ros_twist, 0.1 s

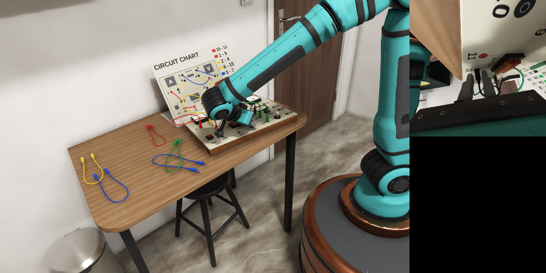R 290 421 817, 43 -59 -68, 81 59 0, 20. Base. Camera -513 671 1298, 85 -8 -52, -18 -97 -15

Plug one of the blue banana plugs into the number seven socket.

twist: {linear: {x: -0.049, y: 0.095, z: 0.163}, angular: {x: 0.00, y: 0.00, z: 0.00}}
gripper: {position: 0.020}
cmd_vel: {linear: {x: 0.000, y: 0.000}, angular: {z: 0.00}}
